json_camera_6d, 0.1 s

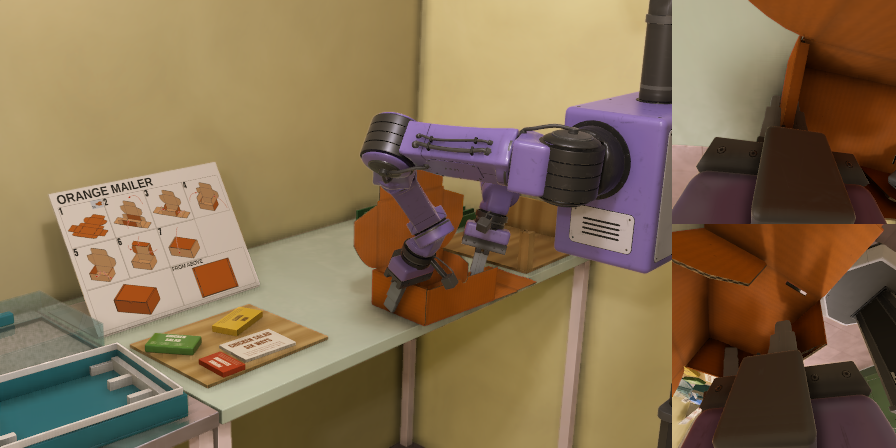R 300 121 1979, -24 96 16, 96 26 -10, 0. L 124 166 1918, -30 77 56, 74 -19 65, 13. Base. Camera 1554, 1 -96 -29
{"right": {"position": [0.300, 0.121, 1.979], "rotation": [0.138, -0.127, 0.982, 0.960, 0.259, -0.102], "gripper": 0.000}, "left": {"position": [0.124, 0.166, 1.918], "rotation": [-0.603, -0.612, 0.513, 0.739, -0.185, 0.648], "gripper": 0.013}, "base": [0.000, 0.000, 0.000]}

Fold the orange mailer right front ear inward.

{"right": {"position": [0.299, 0.122, 1.974], "rotation": [0.138, -0.126, 0.982, 0.962, 0.254, -0.102], "gripper": 0.000}, "left": {"position": [0.122, 0.172, 1.920], "rotation": [-0.604, -0.628, 0.491, 0.730, -0.188, 0.657], "gripper": 0.009}, "base": [0.000, 0.000, 0.000]}
